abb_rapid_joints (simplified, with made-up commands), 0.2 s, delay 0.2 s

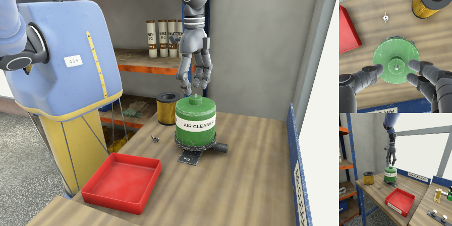R joints 128 13 -112 105 -69 33 91, 677 68 249, 0 0 -100, 0 100 0, 47, tips 0 -35 177, 15 34 178, -15 34 178. Torso joints 567. Base. Camera 1050 -496 505, -58 67 -46, 77 63 -5
MoveAbsJ [128.3,13.2,-111.5,105.3,-68.5,32.8,91.1], v10, fine, tool0;
g_MoveTo 46.6;
Set_thumb [0.0,-35.1,177.1];
Set_index [15.2,33.9,178.3];
Set_middle [-15.2,34.0,178.4];
Set_torso [566.8];
Set_base [0.0,0.0,0.0];

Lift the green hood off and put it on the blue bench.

MoveAbsJ [125.5,13.2,-112.0,106.4,-67.4,28.7,92.4], v80, fine, tool0;
g_MoveTo 46.7;
Set_thumb [0.0,-35.2,177.1];
Set_index [15.2,34.1,178.3];
Set_middle [-15.2,34.1,178.3];
